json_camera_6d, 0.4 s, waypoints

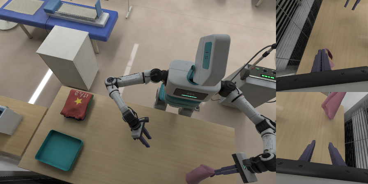R 69 326 1038, 47 72 51, -22 65 -73, 51. L 434 436 858, -58 50 64, -14 -84 53, 2. Base. Camera 2100, 2 -46 -89
{"right": {"position": [0.069, 0.326, 1.038], "rotation": [0.853, -0.231, -0.467, -0.221, 0.652, -0.725], "gripper": 0.051}, "left": {"position": [0.434, 0.436, 0.858], "rotation": [-0.802, -0.221, -0.555, -0.135, -0.838, 0.529], "gripper": 0.002}, "base": [0.000, 0.000, 0.000]}

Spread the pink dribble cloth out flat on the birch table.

{"right": {"position": [0.069, 0.326, 1.038], "rotation": [0.853, -0.231, -0.468, -0.221, 0.652, -0.725], "gripper": 0.051}, "left": {"position": [0.417, 0.383, 0.828], "rotation": [-0.791, -0.404, -0.460, 0.084, -0.816, 0.572], "gripper": 0.000}, "base": [0.000, 0.000, 0.000]}
